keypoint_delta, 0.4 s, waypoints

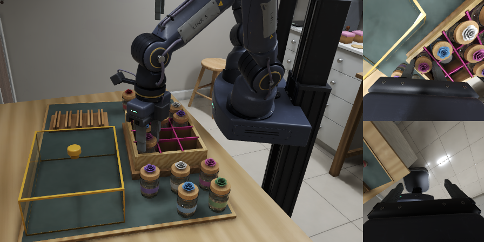R -68 261 1328, 0 100 0, 6 0 100, 110. L -51 435 672, 0 100 0, 52 0 86, 44. Base. Camera 1384, 3 48 87, 100 -7 0

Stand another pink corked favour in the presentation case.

R500500500501500500501500500 L500502501509500513493500486 B500500500
